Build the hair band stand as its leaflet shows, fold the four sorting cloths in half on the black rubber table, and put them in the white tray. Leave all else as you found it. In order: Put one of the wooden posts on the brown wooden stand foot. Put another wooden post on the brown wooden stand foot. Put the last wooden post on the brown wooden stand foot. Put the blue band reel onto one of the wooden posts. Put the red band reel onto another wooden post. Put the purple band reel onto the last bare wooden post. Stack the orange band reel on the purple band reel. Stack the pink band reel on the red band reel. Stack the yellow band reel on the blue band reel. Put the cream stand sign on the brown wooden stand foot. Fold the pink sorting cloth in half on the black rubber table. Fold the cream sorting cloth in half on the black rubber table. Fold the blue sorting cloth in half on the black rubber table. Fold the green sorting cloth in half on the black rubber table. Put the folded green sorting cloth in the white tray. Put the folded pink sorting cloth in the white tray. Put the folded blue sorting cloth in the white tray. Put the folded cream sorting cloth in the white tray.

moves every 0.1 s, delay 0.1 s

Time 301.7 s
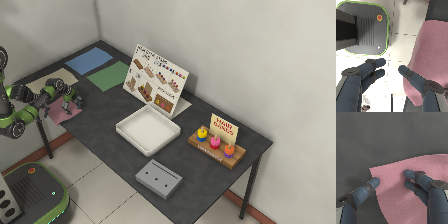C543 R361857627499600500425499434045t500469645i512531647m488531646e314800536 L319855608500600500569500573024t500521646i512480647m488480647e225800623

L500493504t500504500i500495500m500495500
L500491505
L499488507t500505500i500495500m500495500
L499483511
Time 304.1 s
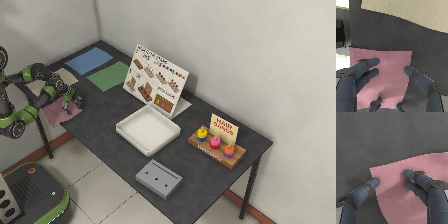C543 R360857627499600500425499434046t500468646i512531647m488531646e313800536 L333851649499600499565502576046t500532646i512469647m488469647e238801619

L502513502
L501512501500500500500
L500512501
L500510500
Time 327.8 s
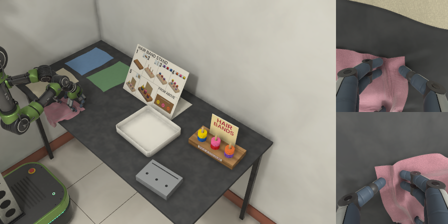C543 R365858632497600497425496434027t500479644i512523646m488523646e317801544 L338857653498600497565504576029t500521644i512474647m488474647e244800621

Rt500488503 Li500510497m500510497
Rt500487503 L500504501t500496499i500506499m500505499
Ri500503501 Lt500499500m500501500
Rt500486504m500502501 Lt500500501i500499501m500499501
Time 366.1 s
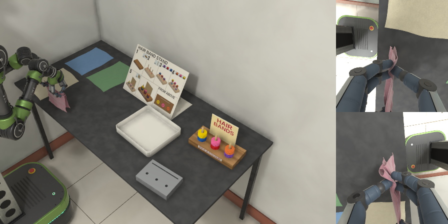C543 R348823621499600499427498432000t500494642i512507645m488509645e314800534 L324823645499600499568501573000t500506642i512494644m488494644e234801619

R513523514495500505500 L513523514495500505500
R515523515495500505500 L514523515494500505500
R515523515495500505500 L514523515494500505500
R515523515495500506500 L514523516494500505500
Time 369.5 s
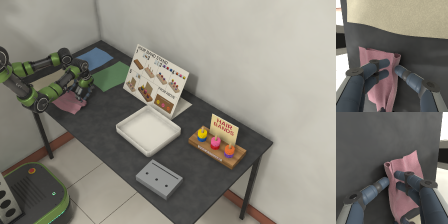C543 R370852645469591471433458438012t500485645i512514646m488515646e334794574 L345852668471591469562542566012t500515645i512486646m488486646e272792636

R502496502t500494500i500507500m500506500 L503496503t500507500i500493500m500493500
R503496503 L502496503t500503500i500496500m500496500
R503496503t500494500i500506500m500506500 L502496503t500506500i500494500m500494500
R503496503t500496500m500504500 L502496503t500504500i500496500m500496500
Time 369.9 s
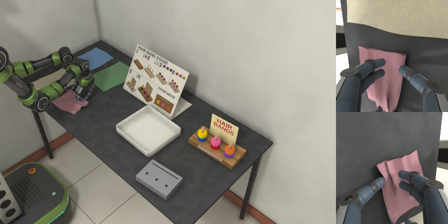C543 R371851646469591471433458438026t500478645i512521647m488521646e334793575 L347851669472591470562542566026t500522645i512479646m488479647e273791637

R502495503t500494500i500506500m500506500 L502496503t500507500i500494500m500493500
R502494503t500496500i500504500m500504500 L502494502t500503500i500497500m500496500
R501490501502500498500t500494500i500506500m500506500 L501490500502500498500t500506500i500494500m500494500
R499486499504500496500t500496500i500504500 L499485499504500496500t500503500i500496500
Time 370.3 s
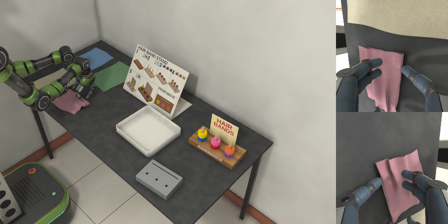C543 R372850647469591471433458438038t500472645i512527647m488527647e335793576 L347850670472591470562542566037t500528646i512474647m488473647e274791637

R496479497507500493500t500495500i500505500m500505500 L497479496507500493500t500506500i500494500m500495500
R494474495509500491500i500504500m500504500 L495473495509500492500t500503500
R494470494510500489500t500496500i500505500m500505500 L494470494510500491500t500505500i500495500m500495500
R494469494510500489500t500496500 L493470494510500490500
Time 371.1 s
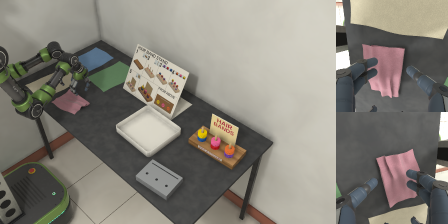C543 R371836645486598487428481433055t500463645i512535647m488535647e328797566 L346836668487598486567519572055t500537646i512465647m488465647e264796631

L499497499
R499499499
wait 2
L499501499500500499500t500501500i500498500m500498500
L500503499501500499500t500504500i500495500m500496500
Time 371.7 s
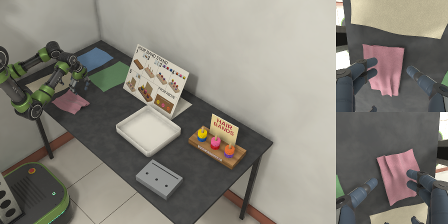C543 R370835645487598488427482434055t500463645i512535647m488535647e327798565 L346835668488598487567518572055t500537646i512465647m488465647e263796630

L500505499502500498500m500495500
L500507499503501498500
L500509498503501497500t500504500i500496500m500495500
L500510498503501497500t500504500i500496500
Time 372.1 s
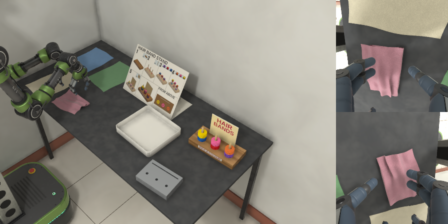C543 R370835645487598488427482434055t500463645i512535647m488535647e327798565 L346836668489599489568516572063t500541646i512460647m488460647e262797629

L500510498503500497500t500506500i500494500m500495500
L501509498503500497500t500504500i500496500
L501509498503500497500t500506500i500494500m500494500
L501510498503501497500t500504500i500496500m500496500
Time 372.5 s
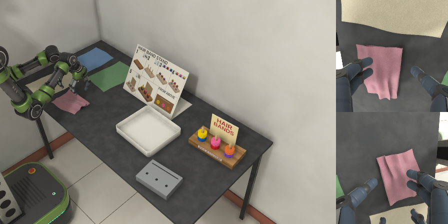C543 R370835645487598488427482434055t500463645i512535647m488535647e327798565 L346839668492599492568511572073t500546646i512455647m488456647e259797628

L500510498503501497500t500506500i500494500m500494500
L500510498503501497500t500504500i500496500
L500509498503500497500t500506500i500494500m500494500
L500509498503500497500t500504500
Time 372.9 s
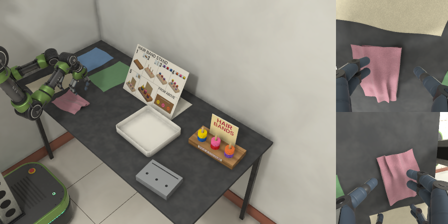C543 R370835645487598488427482434055t500463645i512535647m488535647e327798565 L347843667495600495569507572085t500552646i512450647m488450647e257798627

L500510498503500497500t500506500i500494500m500494500
L500510498503501497500
L501510498503501497500t500506500i500494500m500494500
L501509498503501497500
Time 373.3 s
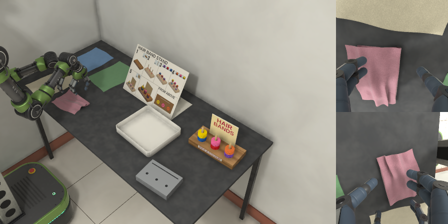C543 R370835645487598488427482434055t500463645i512535647m488535647e327798565 L347846667498600498570502572096t500557646i512444647m488444647e255799626

L501509498503500497500t500505500i500494500m500494500
L500509498502500497500
L500509499502500498500
L499509499
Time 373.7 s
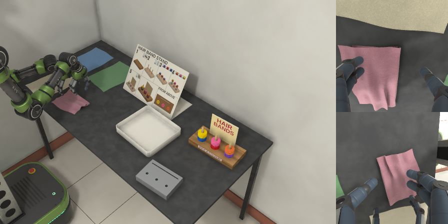C543 R370835645487598488427482434055t500463645i512535647m488535647e327798565 L348849667501600501570498571108t500563646i512438647m488438647e253799625

L500509500
L499509500
L500508500
L499508499
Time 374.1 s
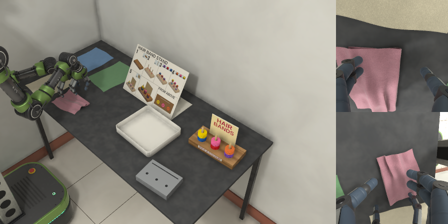C543 R370835645487598488427482434055t500463645i512535647m488535647e327798565 L348852667502600502570497571109t500564646i512437647m488437647e252799625

L499508499
L499508499
L500507500
L500505500
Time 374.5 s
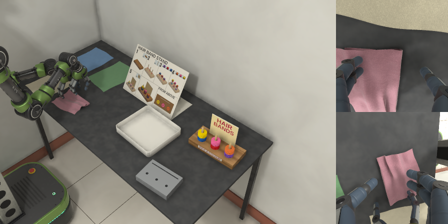C543 R370835645487598488427482434055t500463645i512535647m488535647e327798565 L348855667502600502570497571109t500564646i512437647m488437647e252799625

L499503500
hold
hold
hold
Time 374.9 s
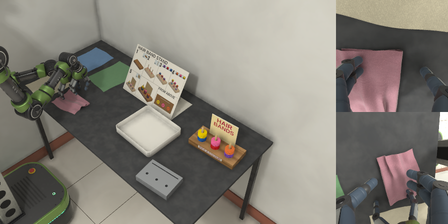C543 R370835645487598488427482434055t500463645i512535647m488535647e327798565 L348856667502600502570497571109t500564646i512437647m488437647e252799625

L501499500
L502499501
L503499502
L502500503
L502500503
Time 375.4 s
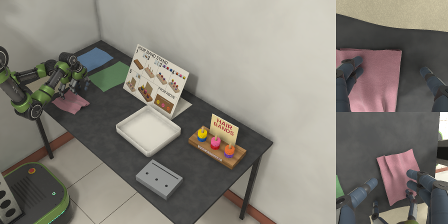C543 R370835645487598488427482434055t500463645i512535647m488535647e327798565 L348856667502600502570497571109t500564646i512437647m488437647e253799625

L502500503
L502499503
L503499503
L503499503
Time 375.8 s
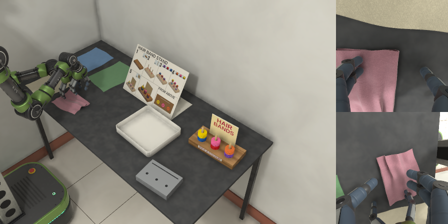C543 R370835645487598488427482434055t500463645i512535647m488535647e327798565 L349856668502600502570497571109t500564646i512437647m488437647e254799625

L503499503
L503499503
L503499503
L503499503
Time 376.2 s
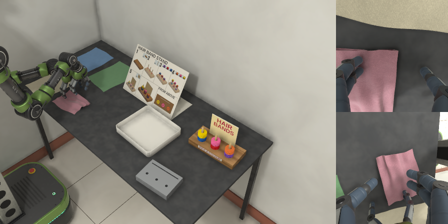C543 R370835645487598488427482434055t500463645i512535647m488535647e327798565 L350856669502600502570497571109t500564646i512437647m488437647e255798626

L502500503
L502500503
L502500503
L502499503
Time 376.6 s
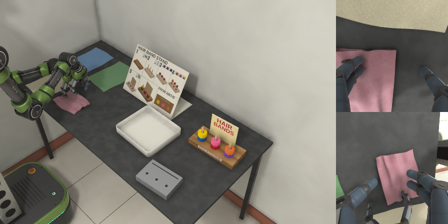C543 R370835645487598488427482434055t500463645i512535647m488535647e327798565 L351856671502600502570497571109t500564646i512437647m488437647e256798627

L503499503
L503499503
L503499503
hold
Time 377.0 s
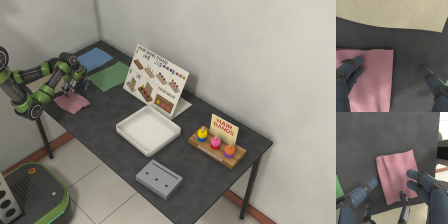C543 R370835645487598488427482434055t500463645i512535647m488535647e327798565 L352856672502600502570497571109t500564646i512437647m488437647e258798627

hold
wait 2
R500503500501499499500t500502500i500498500m500498500 L499499499t500498500i500501500m500501500
R501507501t500507499i500495499m500495499 L498500498t500492501i500505501m500505501
R502512502501499498500t500502500i500498500m500499500 L497500497t500496500i500504500m500504500
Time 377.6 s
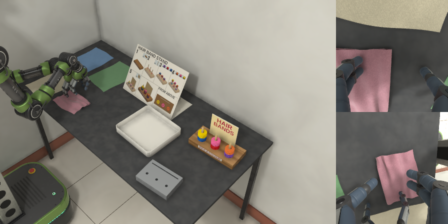C543 R371835645487598488427483433055t500464645i512535647m488535647e327798565 L353856672502600502570497571109t500563646i512437647m488437647e258798627

R502516503502499498500t500507499i500494499m500494499 L496500497499500500500t500496500i500504500
R502519504502499497500t500502500i500497500m500497500 L496500496499500501500t500497499i500503499m500502499
R502521504503499497500t500503500m500498500 L496500496i500503499m500503499
R503521504503499497500t500509498i500493499m500494499 L496500496499500501500t500496500i500504500m500504500
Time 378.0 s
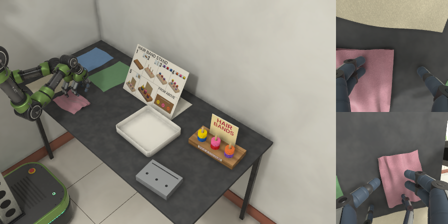C543 R371840646489599490428485432043t500470645i512530646m488530646e327798564 L352856671502600502570497571098t500557646i512442647m488442647e258798627

R503521504503499497500t500504501i500496501m500496501 L497499496t500495500i500505500m500505500
R503519503t500503501i500496501 L497499496t500495500i500505500m500505500
R502518503502500497500t500502502i500497501m500497501 L496499497499500501500t500495500i500505500m500508500
R502516502502500498500t500500501i500499500m500498500 L496500497t500495500i500505500m500505500
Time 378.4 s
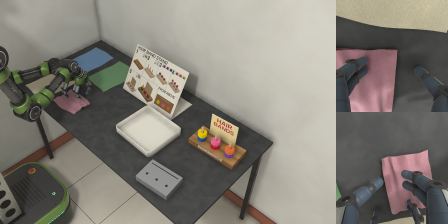C543 R373846647492599492428489431035t500475645i512526647m488527646e326798563 L351857670501600501570499571088t500552646i512447647m488447647e257798627

R501514502t500506499i500495499m500495499 L496500496t500495500i500505500m500505500
R500512501t500501500i500498500m500497500 L496500496t500495500i500505500m500505500
R500511500t500507498i500495499m500496499 L496500496499500501500t500495500i500505500m500505500
R500510499t500499500i500499500m500499500 L496500496t500495500i500505500m500505500
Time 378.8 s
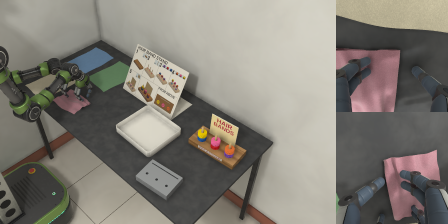C543 R373851648494600494428491431027t500478645i512522646m488523646e326798562 L350857669500600500570500571077t500547646i512453647m488453647e256798627

R499509499 L496500496t500495500i500509500m500505500
R499509499i500501501 L496500496499500501500t500495500i500505500m500505500
R499508500 L496500496t500495500i500505500m500505500
R499507500i500501500 Lt500495500i500505500m500505500
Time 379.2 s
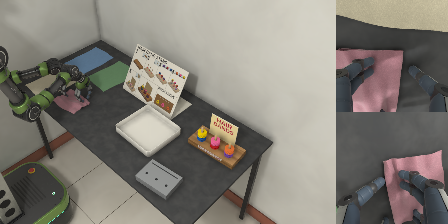C543 R373854648494600494428491431027t500478645i512521646m488522646e326798562 L349857668499600499570501571064t500541646i512460647m488459647e256798626

R499505500 L497500497t500496500i500505500m500505500
Lt500499500i500501500m500501500
R500502499 Lt500493499i500505500m500505500
Lt500499500i500502500m500503500
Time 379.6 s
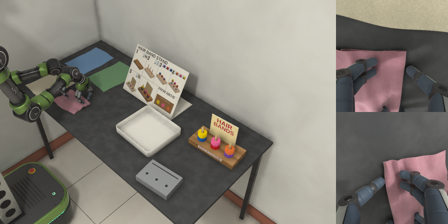C543 R373856648494600494428491431027t500477645i512522646m488522646e326798562 L348857667499600498570502571055t500536646i512464647m488463647e255798626

R500500499 Lt500493499i500506499m500506499
Lt500502500i500500499m500501500
Li500499500
Rm500501500 Lt500501500i500499500m500500501
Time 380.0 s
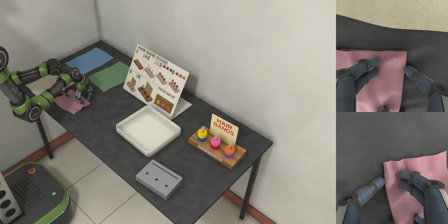C543 R373857648494600494428491431027t500477645i512522646m488522646e326798562 L348857667499600498570502571048t500532645i512468646m488467646e255798626

Rt500507498i500495499m500495499 L500499501t500495499i500504500m500503499
R500499500t500514495i500489497m500490497 L501499501t500497501i500503501m500503500
R500499501501500499500t500519492i500485495m500486495 L502499502t500497501i500504501m500504500
Rt500515494i500487496m500487496 L503499502t500497500i500503500m500504500
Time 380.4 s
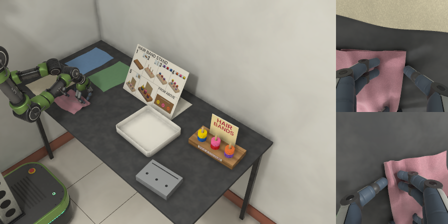C543 R373857648494600494428491431013t500486642i512516645m488516645e326798562 L348857668499600498570502571044t500531645i512469647m488469646e255798626

R500500501i500491498m500491498 L503500503t500488497i500509498m500510498
Rt500505499m500494499 L502500503t500486496i500511497m500511497
R501500501t500504500i500495499m500496500 L502500503t500499500i500502500m500502500
L502499503t500501501i500500501m500500501
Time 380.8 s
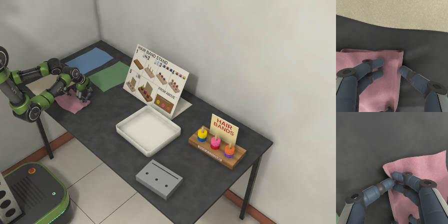C543 R374857649495600495428492431000t500495639i512508643m488507643e326798562 L349857669499600498570502571024t500520643i512478645m488479645e257798627

R501500501501500499500i500495498m500495499 L502499503t500495500i500505500m500504500
Rt500506498i500493498m500494498 L503499503t500485495i500512497m500512497
R501500500 L503500503t500483494i500513496m500513496
Rm500493498 L503500503t500487495i500512497m500512497
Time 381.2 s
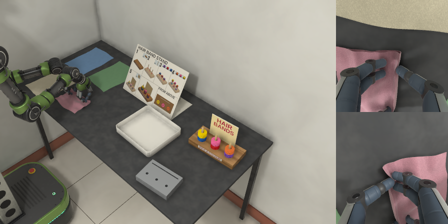C543 R374857649495600495428493431000t500496640i512508644m488508644e326798562 L350857670499600498570502571012t500513642i512484644m488484644e258798627

R501500500t500508497i500491496m500492497 L502500503t500492498i500508498m500508498
R501500501m500491497 L502500502t500495499i500506499m500506499
R501500501501500499500 L502500502t500494499i500505499m500506499
R501500501t500508496i500490496 L502499502t500494498i500506498m500507498
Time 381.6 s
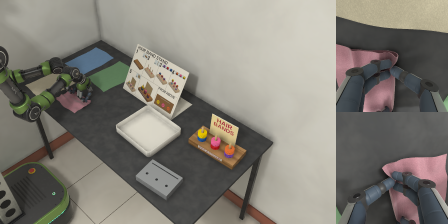C543 R374857650495600496428494431000t500496641i512508644m488508644e326798562 L351857671499600498570502571000t500505640i512491643m488491643e259797628

R501500500t500509496 L502499503t500493498i500506498m500507498
R501500500m500491496 L502499503i500507498m500507498
Lt500493497m500507498
L501500501t500492497i500508498m500508498
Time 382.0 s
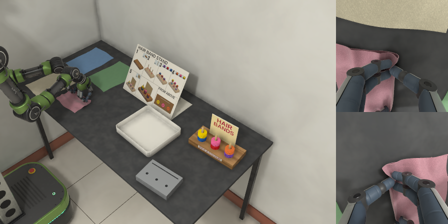C543 R375857650496600496428495431000t500496641i512508645m488507644e326798562 L352857672499600498570502571000t500505641i512491644m488492644e260797628

Li500508497m500508497
Li500509497
Lt500491496m500509497
hold
Lt500490495i500510496m500509496
R500499499500500499500 L499498499m500509496
R499497499 L499496499
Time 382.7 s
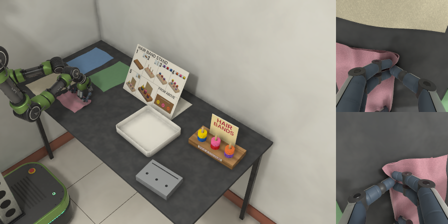C543 R375857650496600496428495431000t500496641i512508645m488507644e326798563 L352857672499600498570502571000t500505641i512492644m488493645e260797628

R499494498501500498500 L499493499
R498490498502501498500 L499489499
R498486497502501498500 L498485498501499500500m500509496
R497482497502501498500i500490496 L497482497
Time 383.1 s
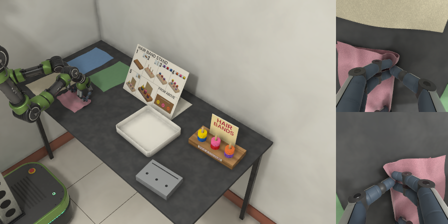C543 R375855650498600497428497431000t500496641i512507645m488507644e325798562 L352855672499600498570502571000t500505641i512492644m488493645e260797628

R495478495502501497500 L494479495501500499500
R492475492m500490496 L492475493501500499500
R489471488 L488471489
R486467485501500499500 L486468486
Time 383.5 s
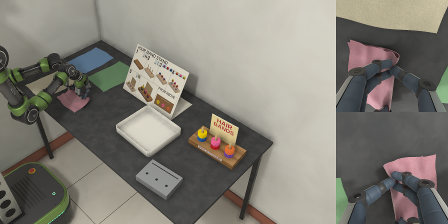C543 R373848648500600499427500432000t500496641i512507645m488507644e324799559 L351849670500600500570501572000t500505641i512492644m488493644e258798627

R484464483t500510495i500490495 L484465484500499500500
R483463481 L482464482
R482463480 L481463481
R481465479 L480464480
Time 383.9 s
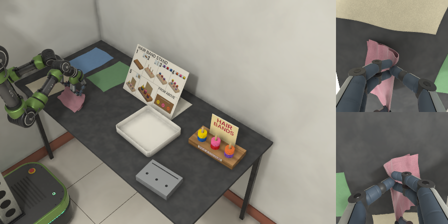C543 R369837643501600500427501432000t500496641i512507645m488507644e321800554 L346838665500600500569500572000t500505641i512492644m488493644e254799625

R480467478 L478466479500499501500
R479470476 L477469477
R477474474 L475473475
R475477473 L474476473
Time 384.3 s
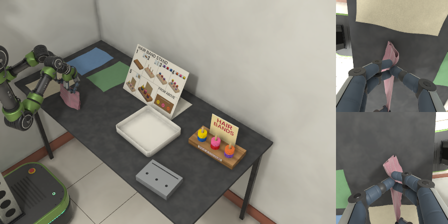C543 R363827636501600500427501432000t500496641i512507645m488507644e319800549 L340827659500600500568500573000t500505641i512492644m488493644e250800623

R473480471 L472479471500500500500
R472482470 L471481470
R473484471 L472484472
R476486474 L475486474
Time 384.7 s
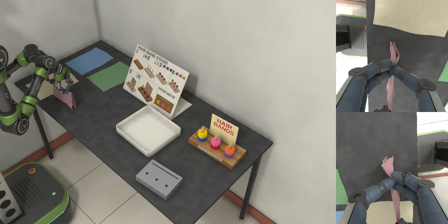C543 R354821628501600500427501432000t500496641i512507645m488507644e316801542 L331821650500600500568500573000t500505641i512492644m488493644e243800621

R482490480 L480489480
R487493486 L486493486
R492496492 L492496492
hold
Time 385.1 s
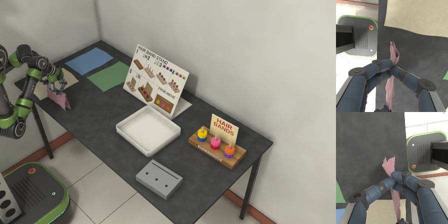C543 R349818622501600500427501432000t500496641i512507645m488507644e314800536 L325817644500600500568500573000t500505641i512492644m488493644e238801619

hold
hold
hold
hold
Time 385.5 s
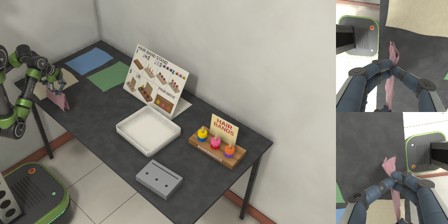C543 R348818621501600500427501432000t500496641i512507645m488507644e314800535 L325817643500600500568500573000t500505641i512492644m488493644e237801619

hold
hold
R500499499
hold
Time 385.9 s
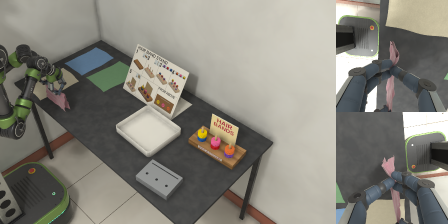C543 R348818621501600500427501432000t500496641i512507645m488507644e314800535 L325817643500600500568500573000t500505641i512492644m488493644e237801619

hold
hold
hold
hold
hold
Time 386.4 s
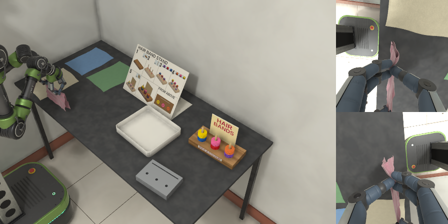C543 R348817621501600500427501432000t500496641i512507645m488507644e314800535 L325817643500600500568500573000t500505641i512492644m488493644e237801619

hold
hold
hold
hold
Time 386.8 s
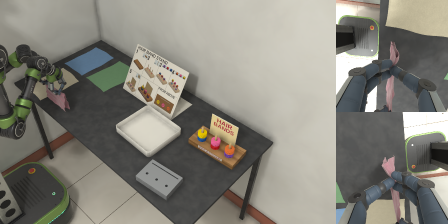C543 R348817621501600500427501432000t500496641i512507645m488507644e314800535 L325817643500600500568500573000t500505641i512492644m488493644e237801619

hold
R500502499 L498502500
R500505499 L499505500
R500511499500500501500 L499511500
R500517500 L499516500
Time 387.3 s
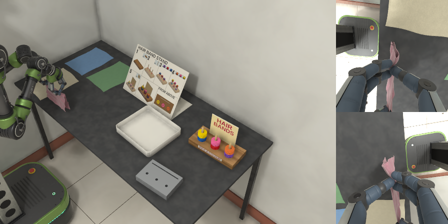C543 R348818621501600500427501432000t500496641i512507645m488507644e314800535 L325818643500600500568500573000t500505641i512492644m488493644e237801619

R501521501500501501500 L500521501
R503524503499501501500 L502523504
R508521508499501502500 L507522509499500501500
R513518513498500503500 L511519513498500502500
